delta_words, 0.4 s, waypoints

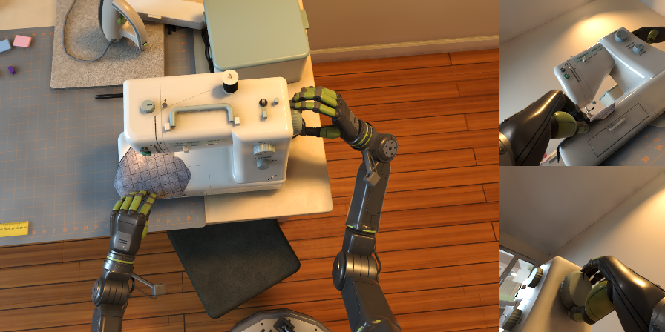R 106 822 342, -99 5 9, -3 -96 29, 64, tips 15 9 125, 21 88 125, 4 87 125, -12 81 122, -28 83 109. L -224 967 199, 22 49 84, -13 87 -47, 0, tips 15 -40 126, 22 -52 126, 3 -50 127, -13 -47 122, -28 -49 109. Camera 1050, 1 96 28, 100 -1 0

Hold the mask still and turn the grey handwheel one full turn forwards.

R right 1 tipaway 0 close 15t499524497i499484499m500491499r500500500l500501500 L up 1 away 1 tipaway 0 open 1t501481494i499510496m501506497r500499500l500500500
